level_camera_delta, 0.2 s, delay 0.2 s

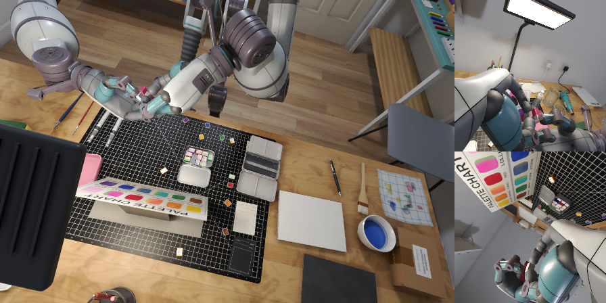R -120 404 340, 74 -64 -23, 60 77 -21, 2, tips 24 41 133, 27 74 136, 9 54 81. L -111 402 332, -76 63 15, 20 0 98, 2, tips 25 -42 133, 28 -72 135, 9 -56 78. Base. Camera 654, 15 87 47, 99 -17 0

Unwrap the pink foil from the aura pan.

R492508510500500500498t500506497i501493497m500501499 L500500500500500500498t502492497i501510495m500500500 B500500500
